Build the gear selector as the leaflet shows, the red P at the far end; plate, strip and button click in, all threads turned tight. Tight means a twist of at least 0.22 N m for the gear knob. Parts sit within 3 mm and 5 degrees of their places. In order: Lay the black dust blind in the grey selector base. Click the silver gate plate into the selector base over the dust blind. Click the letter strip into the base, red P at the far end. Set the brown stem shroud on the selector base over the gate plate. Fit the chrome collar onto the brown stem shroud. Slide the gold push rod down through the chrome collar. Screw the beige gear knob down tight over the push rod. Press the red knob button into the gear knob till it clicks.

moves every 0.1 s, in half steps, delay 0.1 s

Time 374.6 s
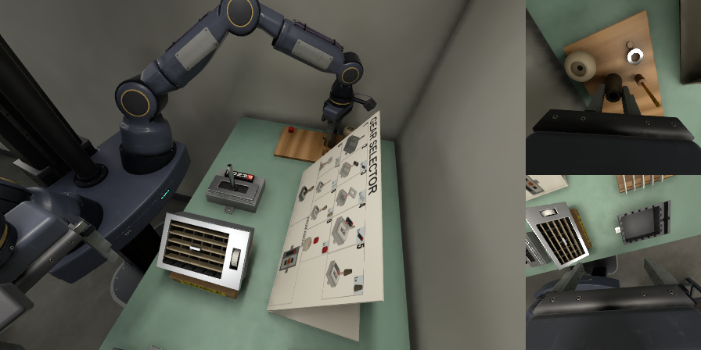C549 R438580273500600500455500411110e362508285 L555635415500600500434500425029e484544422

L498494500
L498474500
L496448500500498498500
L492416498500492498500
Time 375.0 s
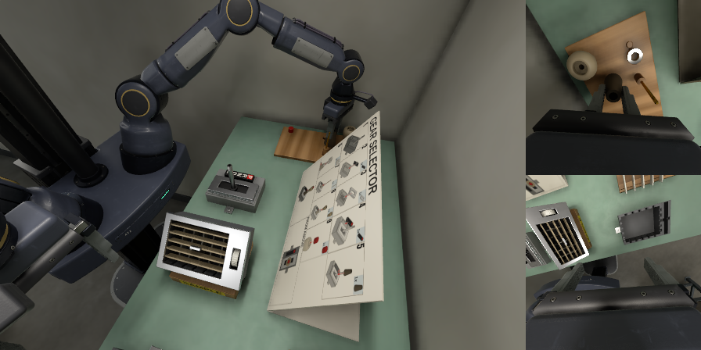C549 R439580273500600500455500411110e362508285 L555633415500600500434500425029e483544422

L486396495500486500500
L478388491500480500500
L466390487500476500500
L445406478500476502500
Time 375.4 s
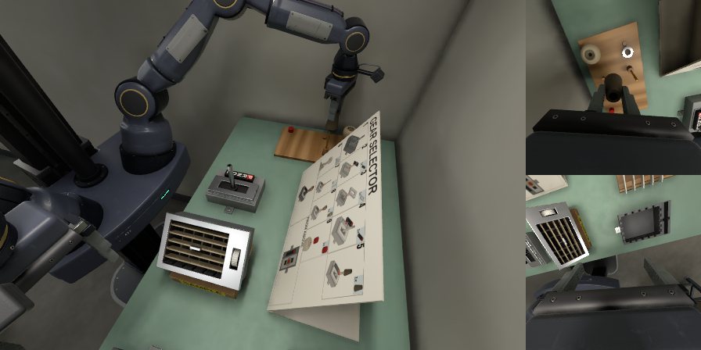C549 R438580273500600500455500411110e362508285 L552612414501600500443500418029e477535421

L427420467500476502500
L412440455500474502500
L404458450500474500500
L400476444500476500500
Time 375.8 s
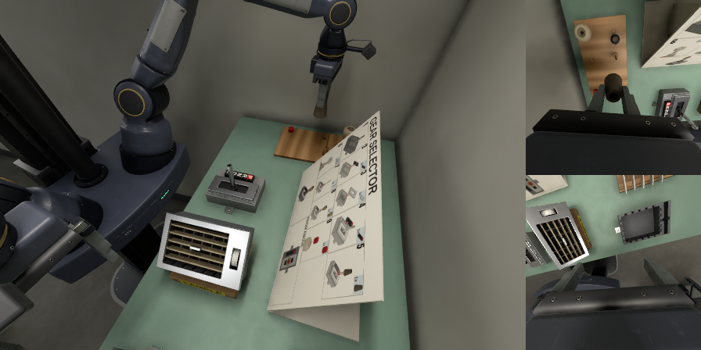C549 R438580273500600500455500411110e362508285 L535597405500600500460500408029e460519421

L400486440500476500500
L400496438500476502500
L402500436498474502500
L403504434498474500500
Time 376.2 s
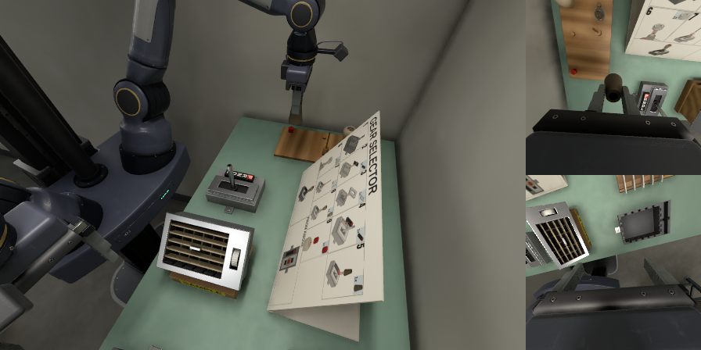C549 R438580273500600500455500411110e362508285 L517596394500600500474500403029e449513421

L405504433500476500500
L405506431500476502500
L407506427498478502500
L409508427498484500500
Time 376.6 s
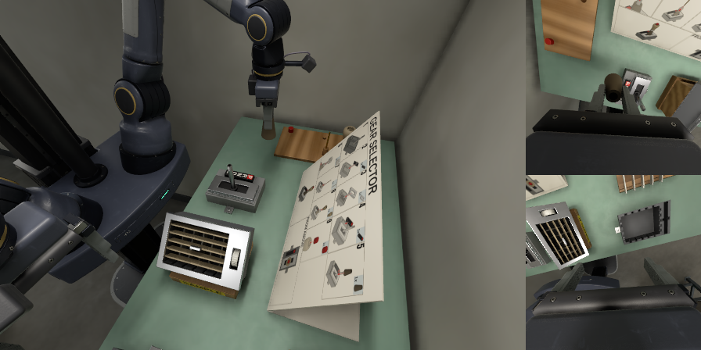C549 R438580273500600500455500411110e362508285 L498597380500600500491500400029e439510423

L411510427500492500500
L417510431
L428510439
L444510450
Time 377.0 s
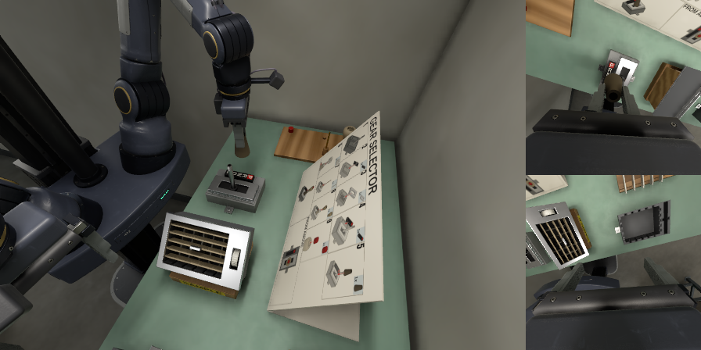C549 R438580273500600500455500411110e362508285 L480599364500600500497500400029e436509422

L463510465
L479506485
L492502496
hold
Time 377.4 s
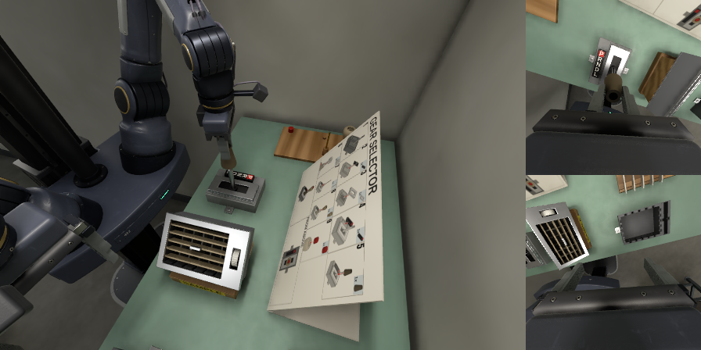C549 R438580273500600500455500411110e362508285 L475601360500600500497500400029e437509420

hold
hold
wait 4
L500506504
L500514504
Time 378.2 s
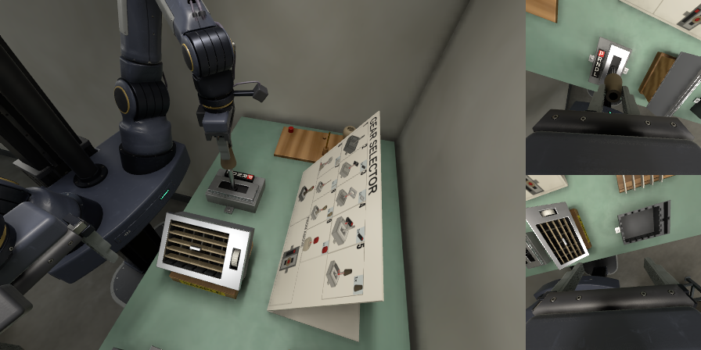C549 R438580273500600500455500411110e362508285 L475601360500600500497500400029e438509420

L498518502
L498516502
L498510502
hold
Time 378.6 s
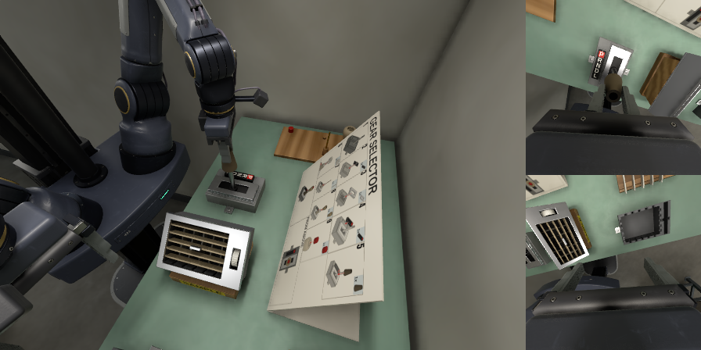C549 R438580273500600500455500411110e362508285 L475605360500600500497500400029e439509419

hold
hold
L498520500
L498544500
L498562502
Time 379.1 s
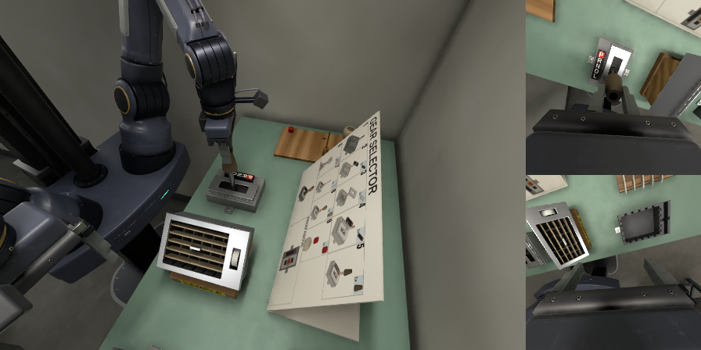C549 R438580273500600500455500411110e362508285 L475606360500600500497500400029e440509419

L498566502
L498560500
L498550500
L498536500
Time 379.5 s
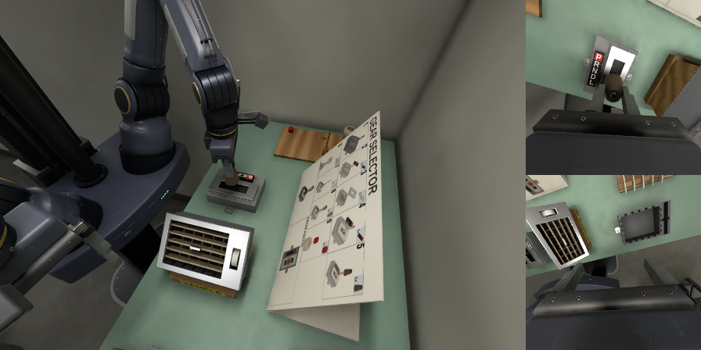C549 R438580273500600500455500411110e362508285 L475619360500600500497500400029e446510413

L498524502
L498512502e512506500
hold
hold
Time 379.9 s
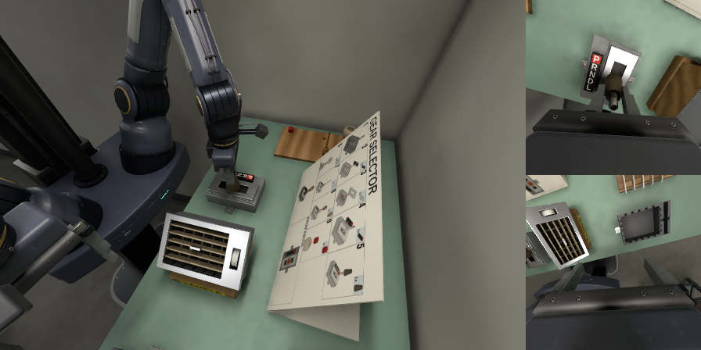C549 R438580273500600500455500411110e362508285 L475625360500600500497500400029e450512411

hold
L498500500498500500512
hold
hold
L498500500500500500500
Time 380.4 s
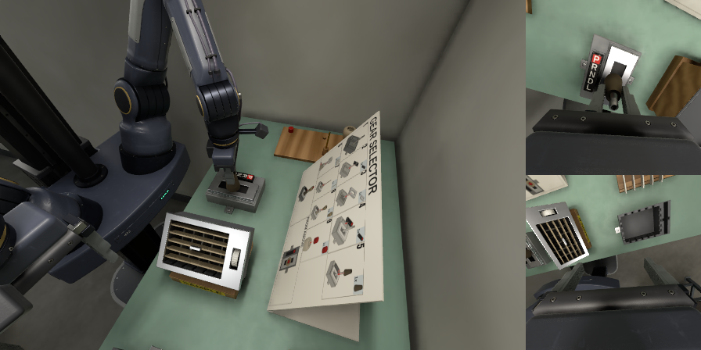C549 R438580273500600500455500411110e362508285 L475625360500600500497500400034e450512411

hold
hold
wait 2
L518480501500500500503
L538458501
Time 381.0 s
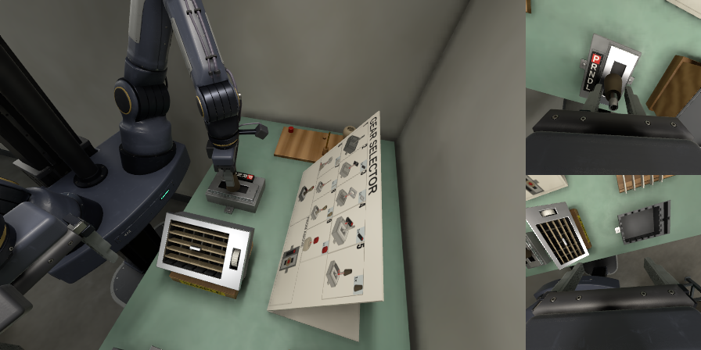C549 R438580273500600500455500411110e362508285 L475625360500600500497500400041e450512411

L562438506
L576432511
L589428519
L593434525
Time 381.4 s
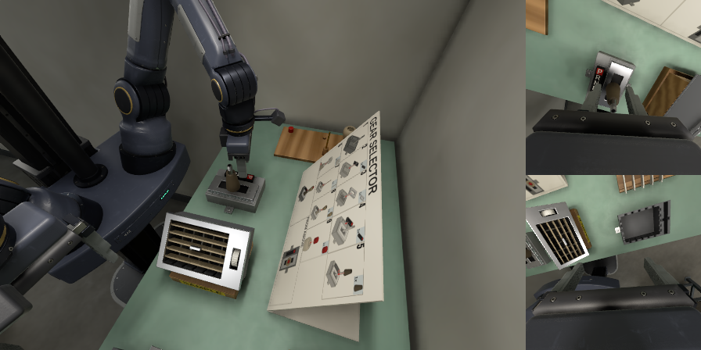C549 R438580273500600500455500411110e362508285 L486615361500600500497500400044e449512414

L595440533500498498500
L597448536500494498500
L598456540500488500500
L598462544500484500500
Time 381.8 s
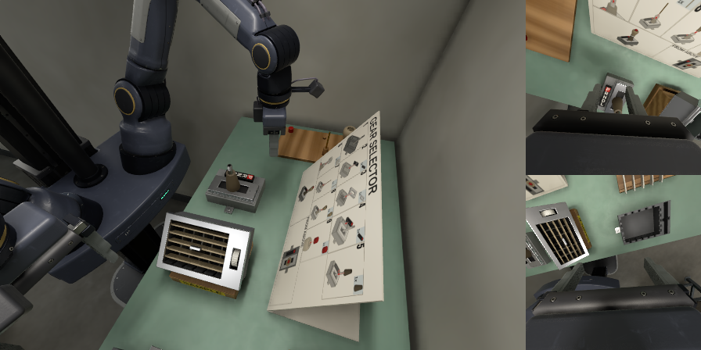C549 R438580273500600500455500411110e362508285 L506602367500600499498499400044e451513415

L602468550500482500500
L600478554502482498500
L598490556502482498500
L596500559500482498500
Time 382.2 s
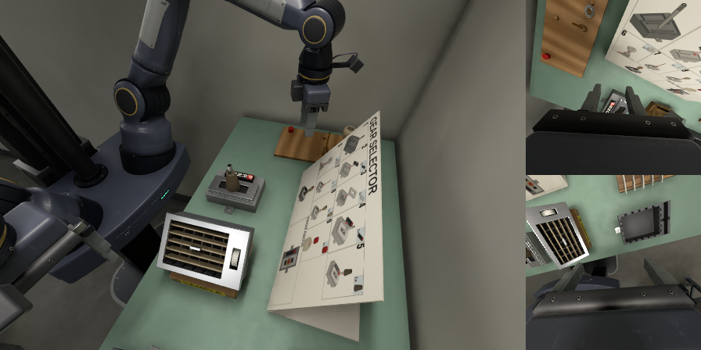C549 R438580273500600500455500411110e362508285 L527596377500600499510499401044e460518413

L592516561500482500500
L590532563500480500500
L582554559500480498500
L570570551500482498500
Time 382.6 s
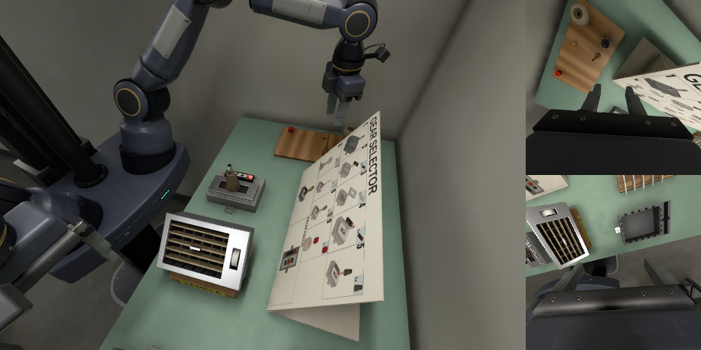C549 R438580273500600500455500411110e362508285 L546599389499600500523500403044e472527411

L554588542
L537600533502496498500
L523602519500498498500
L510592510
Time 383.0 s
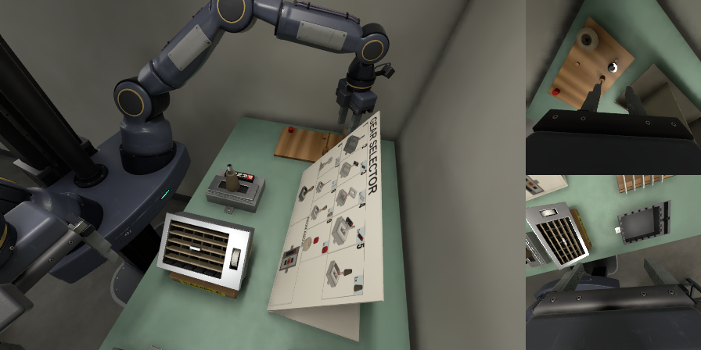C549 R439580273500600500455500411110e362508285 L559619398500600500531500405044e485542411

L500574504e518532507
L496550500e512522506
L496524498e506510504
hold
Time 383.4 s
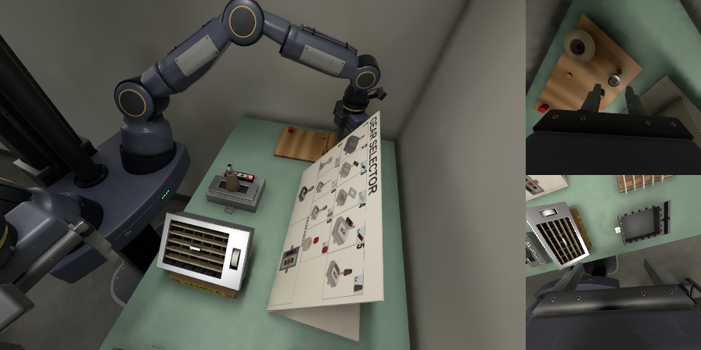C549 R438580273500600500455500411110e362508285 L560633399500600499532499405044e487547412

hold
hold
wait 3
L498496498
hold
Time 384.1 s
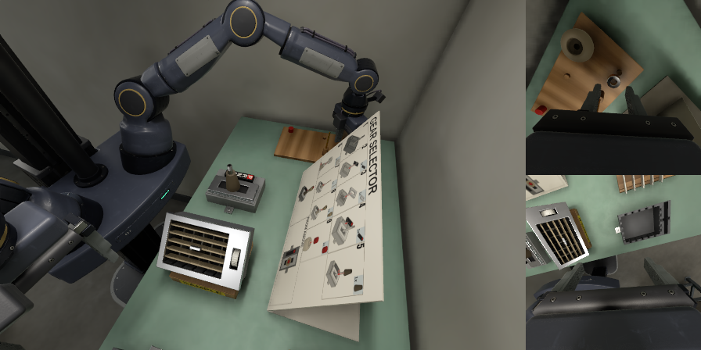C549 R438580273500600500455500411110e362508285 L560633399500600499532499405044e487547413

hold
hold
L498516500
L498534500502500500500
L496542500
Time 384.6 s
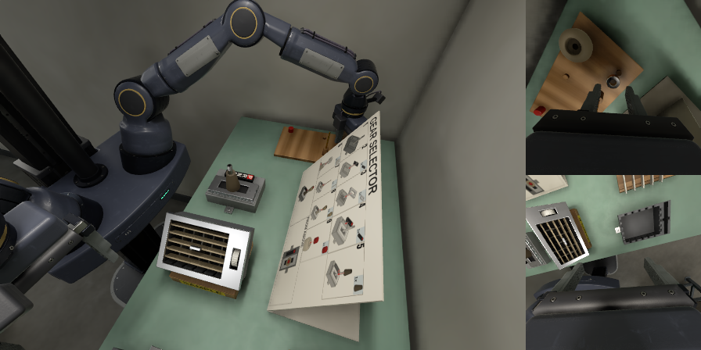C549 R438580273500600500455500411110e362508285 L560635399500600499532499405044e487547412

L498536500
L498532502
L498526502
L498514500
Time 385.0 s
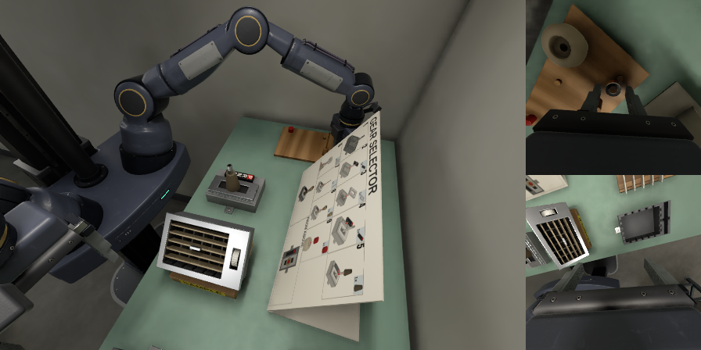C549 R438580273500600500455500411110e362508285 L560643399500600500532500405044e489551412

hold
L496500500
hold
L498498500
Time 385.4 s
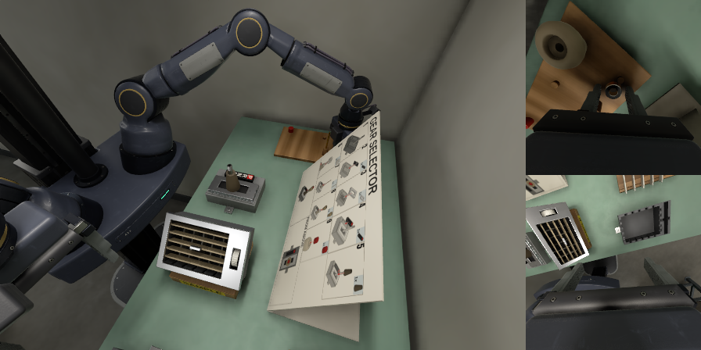C549 R438580273500600500455500411110e362508285 L560644399500600500532500405044e490552412

L498498500500500500460
L498498500500500500460
L498498500500500500460
hold
L498498500500500500470
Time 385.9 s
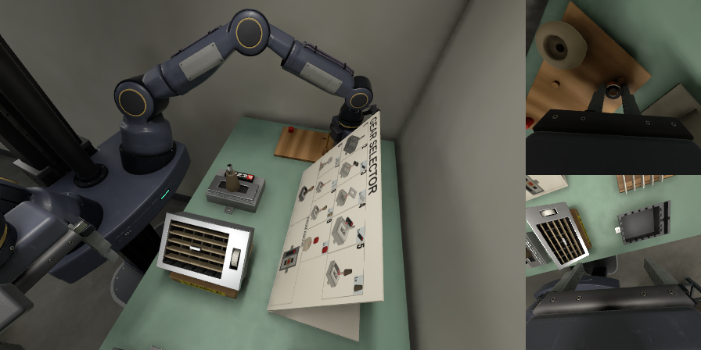C549 R438580273500600500455500411110e362508285 L560644399500600500532500405029e490552412

hold
L498494500
L498474500
L498448498
L496420498
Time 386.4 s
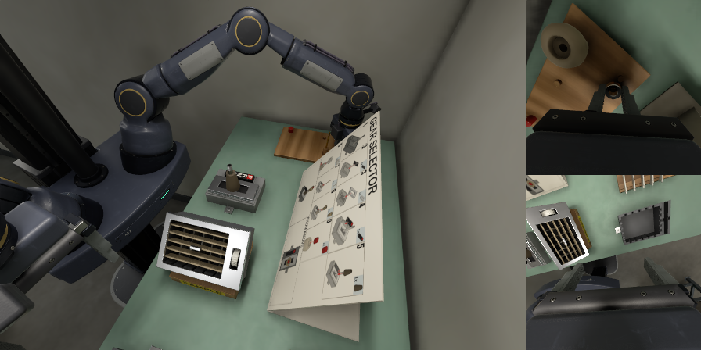C549 R439580273500600500455500411110e362508285 L560641399500600500532500405029e489551412

L496400498
L494386496
L488384494500496500500
L478392491500484500500
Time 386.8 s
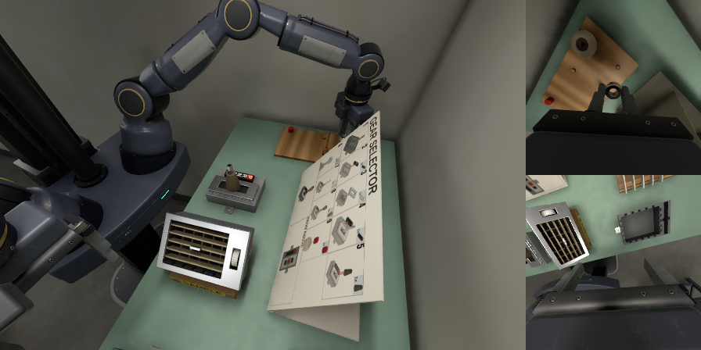C549 R438580273500600500455500411110e362508285 L559621398500600500532500405029e485543412

L470398487500472500500
L451412480500468500500
L433432472500466500500
L413458465500464500500
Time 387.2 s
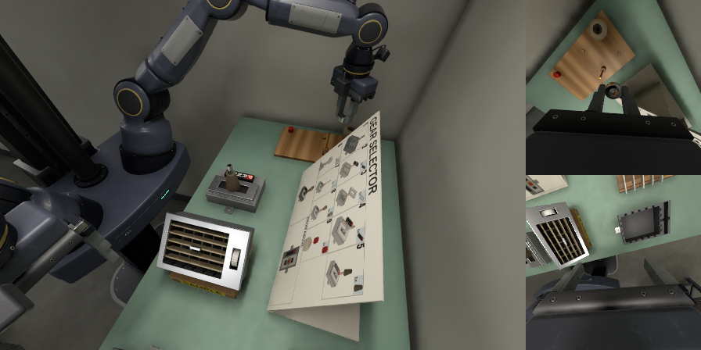C549 R438580273500600500455500411110e362508285 L550600394501600500552500414029e474529411

L403478462500464502500
L394492460500462502500
L394500460500462500500
L394506460500462500500
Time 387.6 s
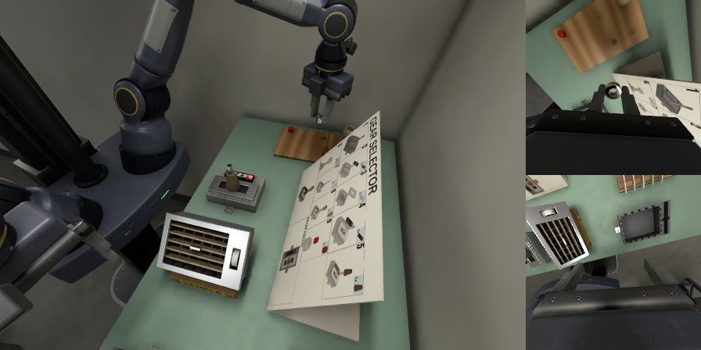C549 R438580273500600500455500411110e362508285 L532598387500600501570500429029e463519412

L394510458498462502500
L396512458498464502500
L396512458500462500500
L396512458500462500500
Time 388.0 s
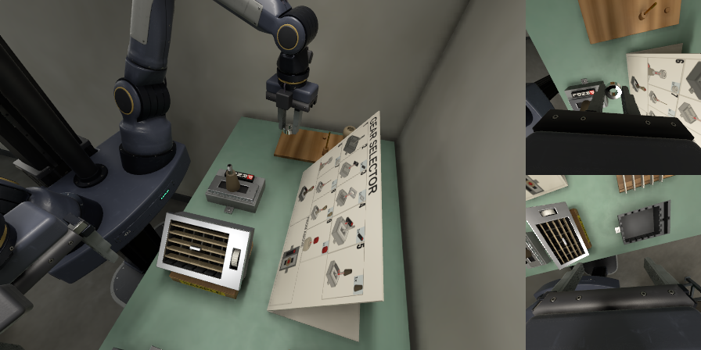C549 R438580273500600500455500411110e362508285 L511600378500600500586500450029e449512414

L396514456500464502500
L398518454500474502500
L402520454500484500500
L412524453
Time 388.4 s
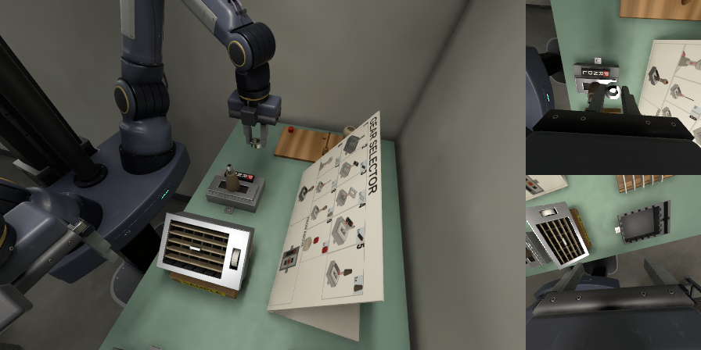C549 R438580273500600500455500411110e362508285 L490604369500600501595500470029e441509417

L422524457
L443522466
L461516475
L479510487
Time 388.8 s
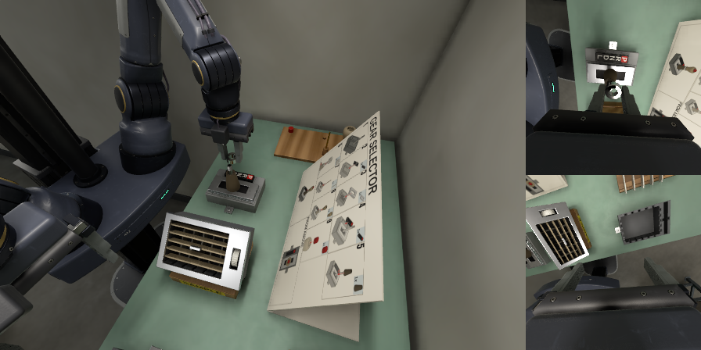C549 R438580273500600500455500411110e362508285 L476608361500600501596500471029e439508416

hold
L498498502
hold
hold
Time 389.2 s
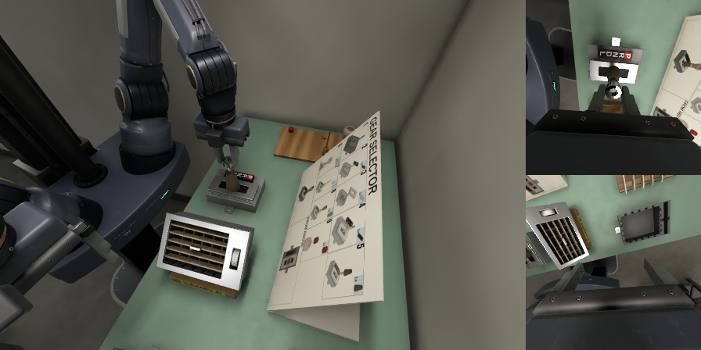C549 R438580273500600500455500411110e362508285 L475609360500600501596500471029e439508415

hold
hold
hold
L500500502
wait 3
L498508502
L498516504
L498520504
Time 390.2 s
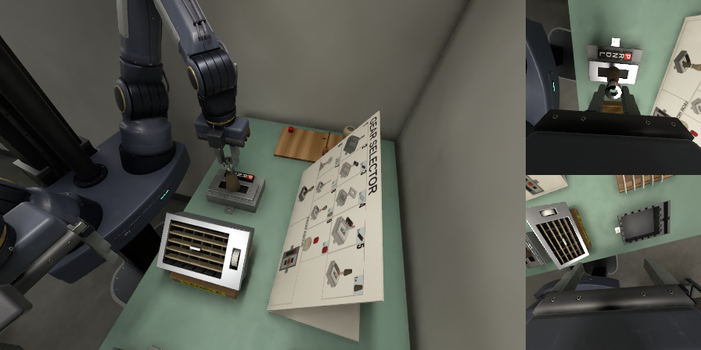C549 R438580273500600500455500411110e362508285 L475611360500600501596500471029e439508415

L498516502
Le510504502
L498502500
hold
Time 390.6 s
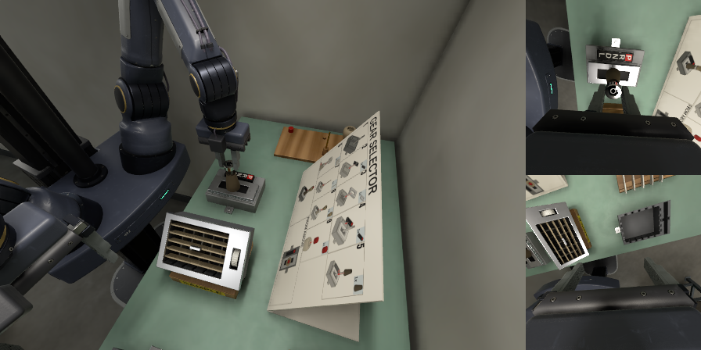C549 R438580273500600500455500411110e362508285 L475613360500600501596500471029e441509414

hold
L498506502
L498514502
L498518502
L498516500
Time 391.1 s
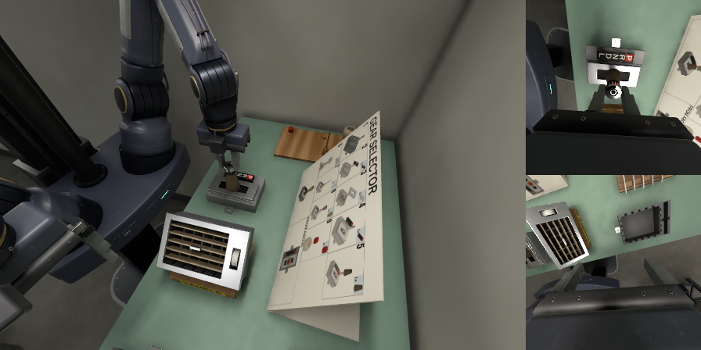C549 R438580273500600500455500411110e362508285 L475615360500600501596500471029e443509413

L498516500
L498514502
L498508502
hold
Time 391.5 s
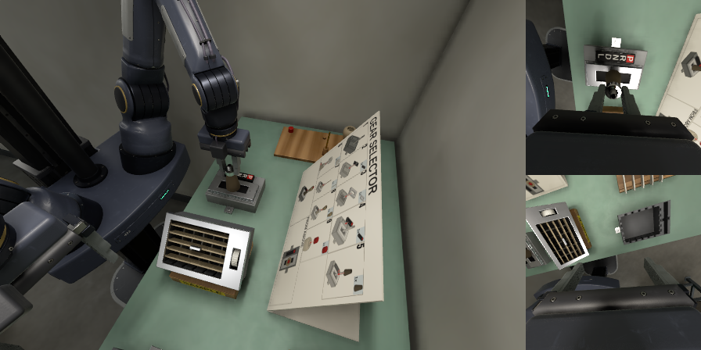C549 R438580273500600500455500411110e362508285 L475618360500600501596500471029e444509412

hold
L498502500500500500511
hold
hold
hold
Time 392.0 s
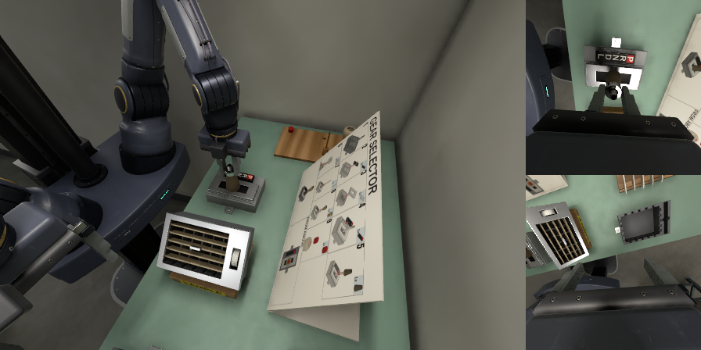C549 R438580273500600500455500411110e362508285 L475619360500600501596500471035e444509412

hold
L498498502
L498488502
L498470502
L498458500
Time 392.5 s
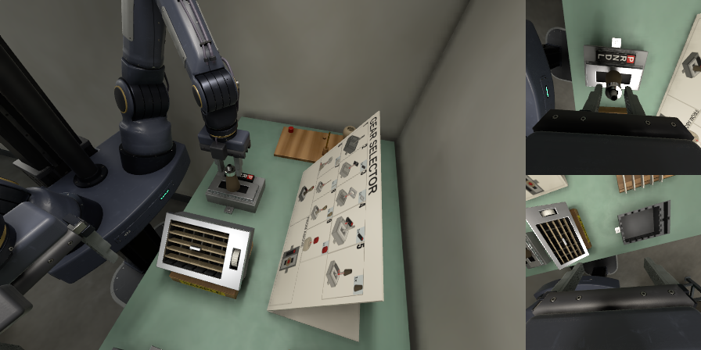C549 R438580273500600500455500411110e362508285 L475618360500600501596500471040e444509412

L498458500
L500470500
L500484502
L498496502
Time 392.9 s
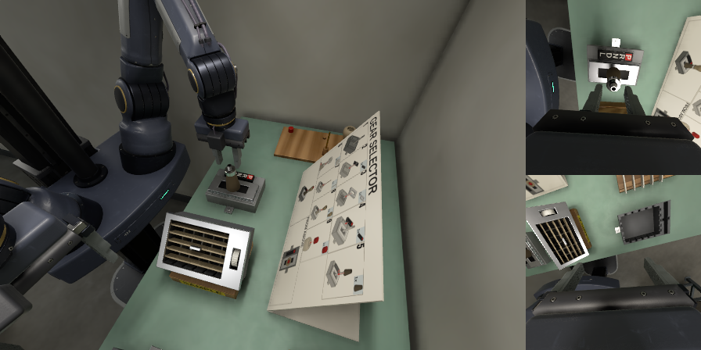C549 R438580273500600500455500411110e362508285 L475611360500600500596500471040e440508415

hold
hold
hold
L518490511500500500482
L541482523
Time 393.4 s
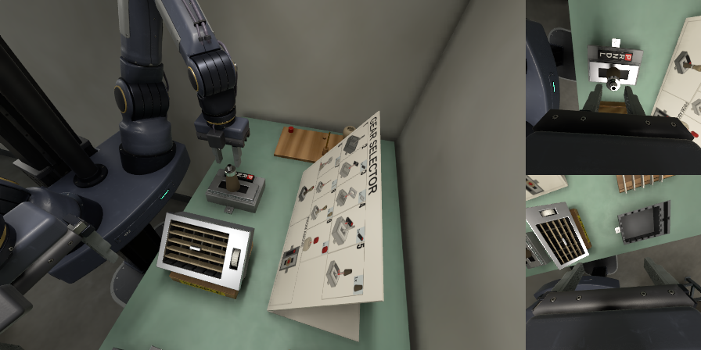C549 R438580273500600500455500411110e362508285 L475610361500600501596500471040e440508416

L566484540
L580490551
L590498559500498500500
L590502559
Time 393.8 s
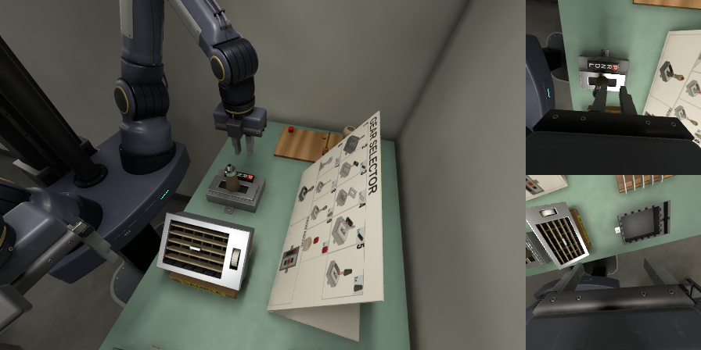C549 R438580273500600500455500411110e362508285 L489608369500600500596501471022e442509416

L594506559500496498500
L592506557500496498500
L594508557500496500500
L594510557500494500500
